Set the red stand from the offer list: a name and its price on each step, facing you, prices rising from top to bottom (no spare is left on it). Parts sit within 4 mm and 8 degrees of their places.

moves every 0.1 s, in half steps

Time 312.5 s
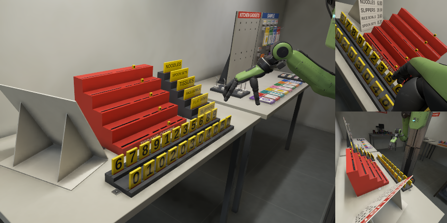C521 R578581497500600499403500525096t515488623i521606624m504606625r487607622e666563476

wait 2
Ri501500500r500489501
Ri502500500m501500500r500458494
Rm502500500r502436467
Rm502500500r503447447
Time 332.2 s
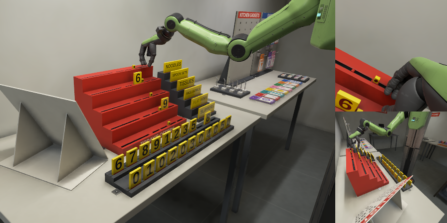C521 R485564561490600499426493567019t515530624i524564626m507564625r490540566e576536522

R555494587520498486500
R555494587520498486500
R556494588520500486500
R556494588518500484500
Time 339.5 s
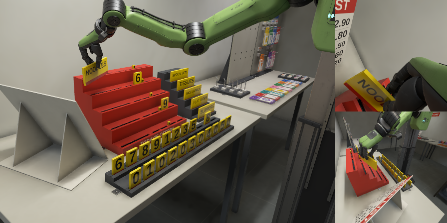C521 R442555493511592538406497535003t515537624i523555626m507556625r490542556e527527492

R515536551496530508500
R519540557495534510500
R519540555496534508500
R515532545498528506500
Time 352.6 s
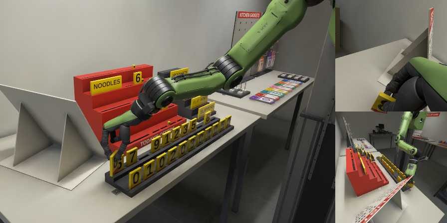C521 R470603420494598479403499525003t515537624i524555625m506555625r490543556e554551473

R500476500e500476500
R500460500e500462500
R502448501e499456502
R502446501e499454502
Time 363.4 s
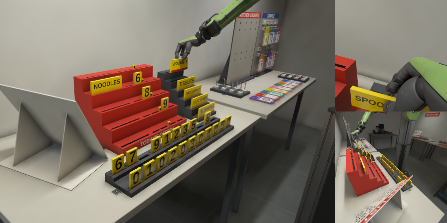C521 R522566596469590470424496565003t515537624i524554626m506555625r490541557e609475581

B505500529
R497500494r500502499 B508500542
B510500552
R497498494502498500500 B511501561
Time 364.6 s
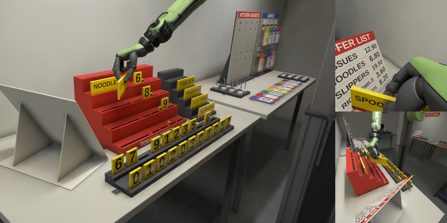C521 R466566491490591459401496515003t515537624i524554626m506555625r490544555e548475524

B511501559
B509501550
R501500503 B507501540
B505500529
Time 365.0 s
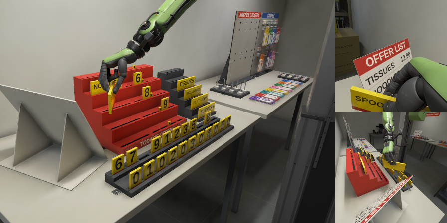C521 R462566458496591458400496500003t515537624i524554626m506555625r490544555e537475503

R501498505 B503500516
R500498507
hold
hold
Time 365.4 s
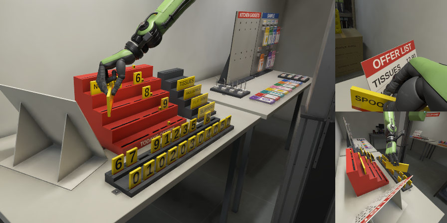C521 R461566453497591458400496497003t515537624i524554626m506555625r490544555e536475499

hold
hold
R499504513502506501500
R496510533504514500500
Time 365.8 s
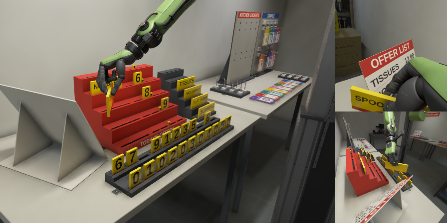C521 R461567455496591459400496500003t515537624i524554626m506555625r490544555e536476499

R494516555504522500500
R492518568504530500500
R492518577503534502500
R490516579502536504500
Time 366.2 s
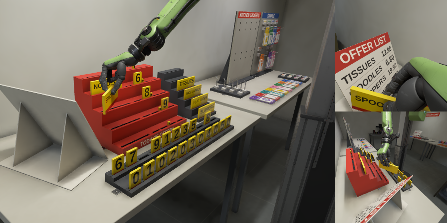C521 R459570470487592463403494522003t515537624i524554626m506555625r490544555e538477501

R492514580501536506500
R495512579500536507500
R499514580500536507500
R504518580499536509500
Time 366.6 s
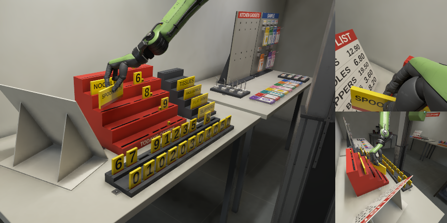C521 R457574487473591468412490546003t515537624i524554626m506555625r490544555e541480505

R508522574499534509500
R510524567499532509500
R509520553500526507500
R508514536501518506500
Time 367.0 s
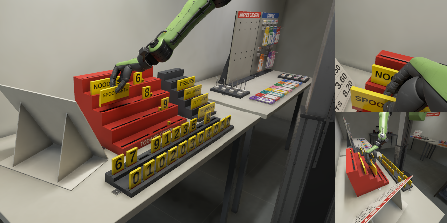C521 R458578500462589475425486564003t515537624i524554626m506555625r490544555e546487508

R504506517501510503500
hold
hold
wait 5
R504510500498502499500
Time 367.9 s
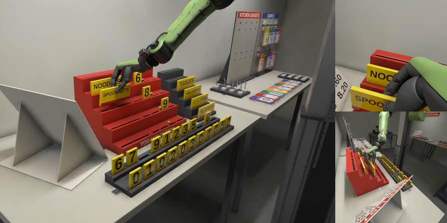C521 R458579502460589476427485566003t515537624i524554626m506555625r490544555e546489508

R506520502497504498500
R505520503
R502514501
R500510500
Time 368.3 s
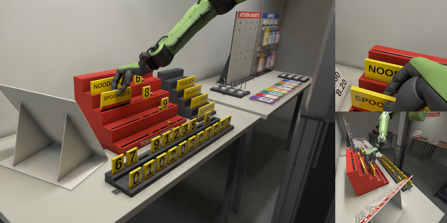C521 R459582502461589475428487568003t515537624i524554626m506555625r490544555e548493507

R500508500
R503508502498500499500
R504510505
R502508504
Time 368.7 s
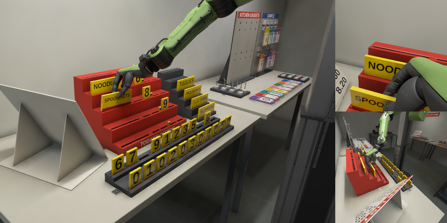C521 R459584502461589475427488568003t515537624i524554626m506555625r490544555e549496507

R502508501
R499508497
R498510496
R498506496
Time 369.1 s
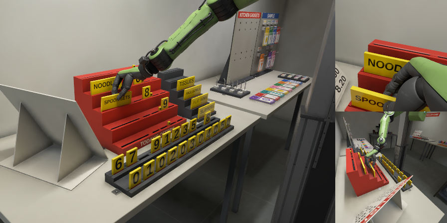C521 R459586502461589475428488568003t515536624i524554626m506555625r490544555e550499505

hold
hold
Rt501511497i499494498m500495498
Rt500504499i500498499m500498499
Rt500499500i500501500m500501500
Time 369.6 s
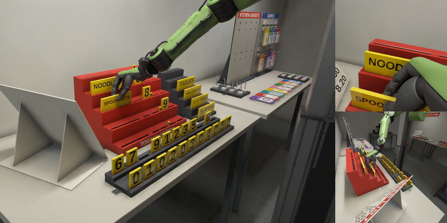C521 R459587502461589475428488568003t515536624i524554626m506555625r490544555e550499505

Rt500498500i500502500m500502500
Rt500497500i500504500m500504500
Rt500496500i500504500m500504500
Rt500496500i500507500m500506500r500498504
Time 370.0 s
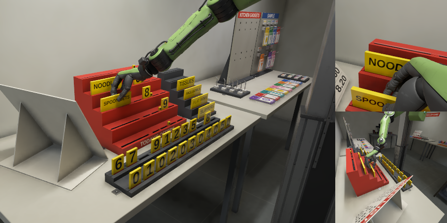C521 R459587502461589475428488568012t514532625i524559626m506559625r490544555e550499505

Rt501498500r500499505
Rr500499505
Rr500499506
Ri499500500r500499505
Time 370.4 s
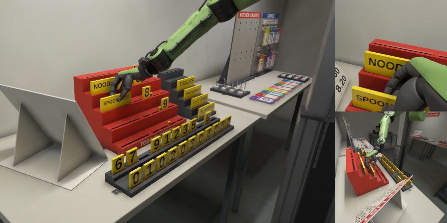C521 R459587502461589475428488568018t515531625i524563626m506563625r490541562e550499505

R500498500r500499504
R500496500r500499503
R500484500
R501470498502500501500
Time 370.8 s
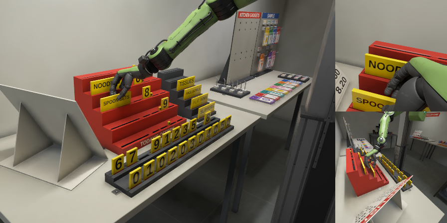C521 R459584502461588475428487568017t515531625i523563626m506563625r490540566e550497506

R509464486506496502500
R520468472510494499500
R536486459513494499500
R549506448514494497500
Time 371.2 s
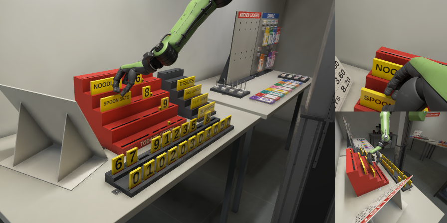C521 R463579497462590479425483564017t515531625i523563626m506563625r490540566e546487509

R560528446513494494500
R567542445513496491500
R568548444512498489500
R568550444511498486500
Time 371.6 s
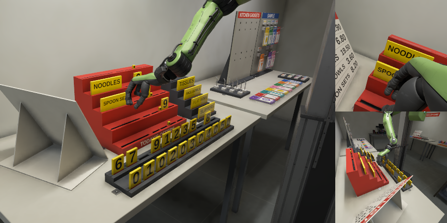C521 R478588484469594488422482560017t515531625i523563626m506563625r490540566e551494509

R570550445511498486500
R568548444511500483500
R565546446511500483500
R561542451512502481500
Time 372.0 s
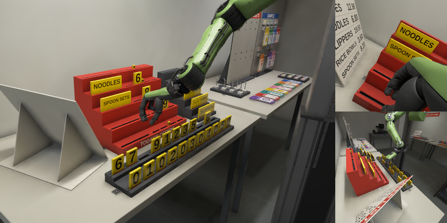C521 R493598473480598496420486559017t515531625i523563626m506563625r490540566e558507506

R551534461510502485500
R535524470505500489500
R518514486502500494500
R506504494501500498500
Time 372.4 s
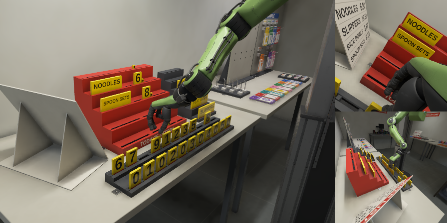C521 R499602469487599500420489559017t515531625i523563626m506563625r490540566e563515502

hold
R500500500
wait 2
R502502501
hold
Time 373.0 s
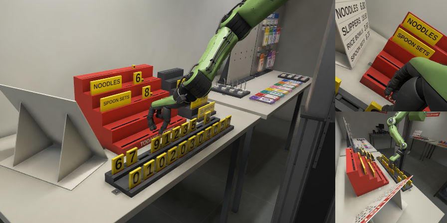C521 R499603469487599500420489559017t515531625i523563626m506563625r490540566e563515502

hold
R500500500500500500500
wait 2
R498510499502500497500
R498522496504500493500
R498534496503504492500
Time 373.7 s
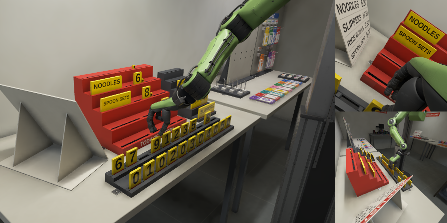C521 R499605469489599502420490559017t515531625i523563626m506563625r490540566e564517500

R497538498499508494500t500505500i500495500m500496500
R498536499498510496500i500494500m500495500
R500528500498508496500t500505500i500494500
R500514500t500505500i500494500m500495500
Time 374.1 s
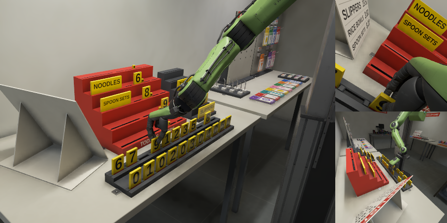C521 R499613468493600501423494564008t515535625i523558626m506559625r490540566e565522493

R500504500t500505500i500494500m500495500
Rt500500499i500496500m500495500
R502498501t500504498i500497498m500499499
R502484501501496503500t501511496i499495497m500498498r500500498
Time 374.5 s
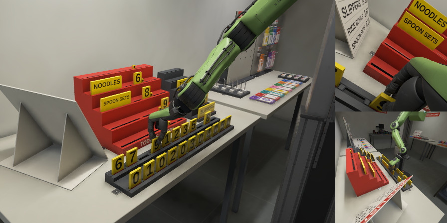C521 R499613468493600501423494564005t515534625i524554626m506555626r490540566e565523493

R499468502502492504500t502517494i499494497m500496497r500500497
R494464517503492507500
R490472539502492508500t502515495i498493497m500494497r500500497
R497482564500496507500i498492497r500500497
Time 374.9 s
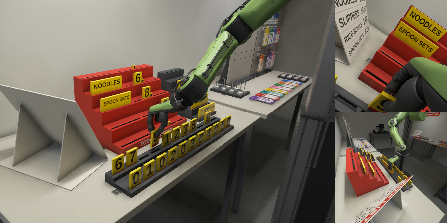C521 R498607471490599502421490560003t515538624i525555626m507557625r490540563e563517500

R506490584501498506500t502514496
R515496597m499494497r500500497
R521500598502502501500
R525500599500504500500t502514495r500501497
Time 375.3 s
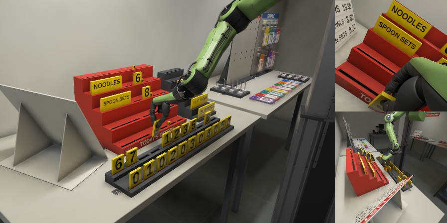C521 R500606491486599503420487559003t515538624i524555626m506557625r490540560e563508511

R525498596500504500500
R524500593501504498500
R522500585501506498500r500501498
R518498568501504498500
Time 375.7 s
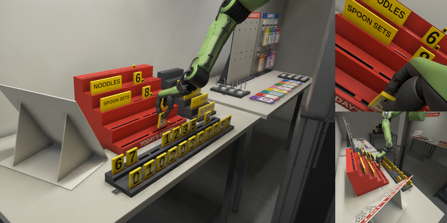C521 R505605511487599503422488562003t515538624i524555626m506557625r490541557e565500518

R515498547501502498500
R508498524
R502500508500502500500
R500500500
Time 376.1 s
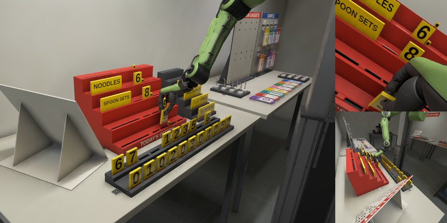C521 R507605518488599504423489563003t515538624i524555626m506557625r490542556e565498520

hold
hold
R506504499502504501500
R508508498503508502500
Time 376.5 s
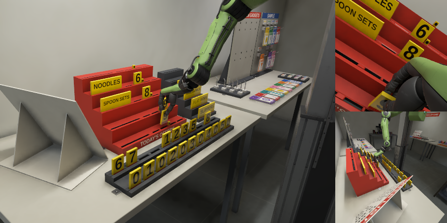C521 R507606518488599505425488564003t515538624i524555626m506557625r490542556e565498520

R507514497503508502500
R502518497503506499500
R501518498
R500514500
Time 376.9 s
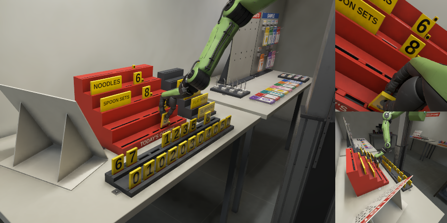C521 R508609517488599506427487567003t515538624i524555626m506557625r490542556e567503518

R500512500499500497500
R500512500
R499514502
R497516501498500499500
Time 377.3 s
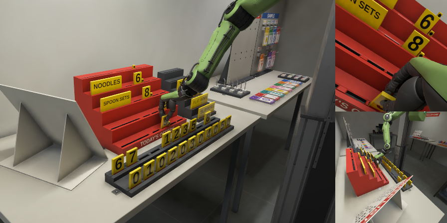C521 R508612518489599506427488567003t515538624i524555626m506557625r490542556e569506516

hold
hold
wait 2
Rt501507498i499496499m500497499
Rt499500500i500499500m500499500
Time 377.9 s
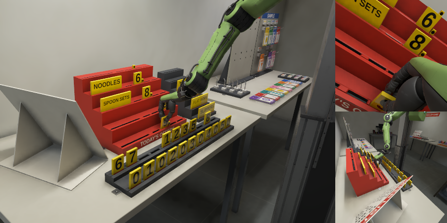C521 R507613517490599505427489567003t515538624i525555626m506557625r490542556e569507515

Rt500498500i500501500m500501500
Rt500497500i500503500m500503500
Rt500497500i500504500m500504500
Rt500495500i500507500m500506500r500499502
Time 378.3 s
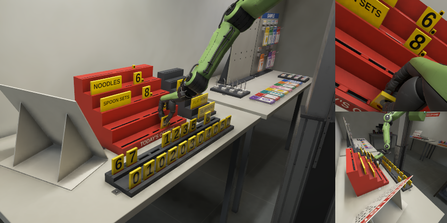C521 R507613517490599505427489567009t515534624i525558626m506559625r490542556e569507515

Rm500504500r500499505
Ri499504500r500499506
Rr500499506
Rr500499505
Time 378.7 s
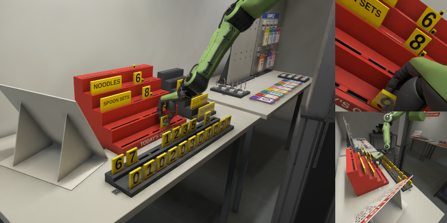C521 R507613517490599505427489567018t515530624i524563626m506563625r490541561e569507515

hold
Rr500500502
R502490501
R502472501501498503500r500500501
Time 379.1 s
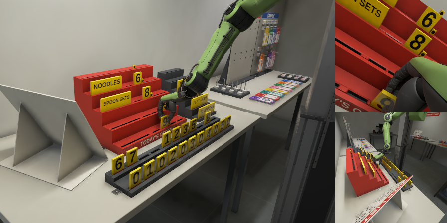C521 R507612517490599505427489567018t515530624i524564626m506563625r490540565e569507516

R501464491502498504500
R502466471505496503500
R505476447509496501500
R505484421510496499500
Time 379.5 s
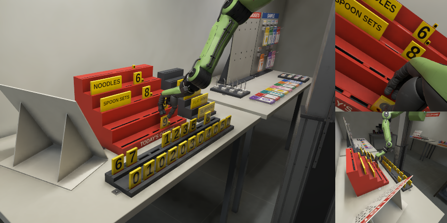C521 R508606512487599509425485565018t515530624i524564626m506563625r490540566e566502518

R509490404509496496500
R509492399509496494500
R510496398510498492500
R510500398506500490500
